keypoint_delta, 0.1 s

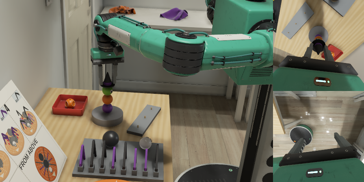R 37 339 1824, 0 100 0, -14 0 99, 110. L -85 530 1182, 0 100 0, -95 0 -31, 38. Base. Camera 1493, 2 43 90, 100 -4 0

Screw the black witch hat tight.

R500500500500500500500500500 L500500500517500506483500495
